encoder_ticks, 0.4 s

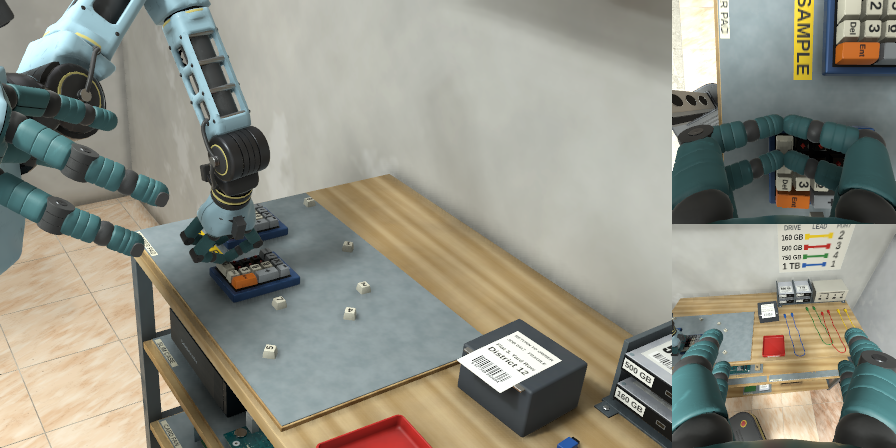R joints 77 36 -29 122 84 -84 112, 430 -33 464, 48 74 -48, 84 -55 -1, 112, tips 19 -66 131, 19 66 131, -19 66 131, -19 -66 131. L joints 24 129 -74 138 -98 55 80, 127 480 44, -30 16 -94, 48 88 -1, 0, tips 19 6 109, 19 -7 109, -19 -7 109, -19 7 109. Torso joints 715. Base. Camera 805 -400 705, -41 78 -48, 87 49 5
2924,2453,1716,3433,3001,1093,3320,112,19,-66,131,19,66,131,-19,66,131,-19,-66,131,2320,3521,1201,3614,934,2675,2964,0,19,6,109,19,-7,109,-19,-7,109,-19,7,109,715,0,0,2048

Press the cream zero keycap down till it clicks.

2927,2449,1711,3428,2998,1093,3320,112,19,-66,131,19,66,131,-19,66,131,-19,-66,131,2304,3481,1184,3592,897,2658,2989,0,19,4,108,19,-4,107,-19,-4,107,-19,4,107,714,0,0,2048
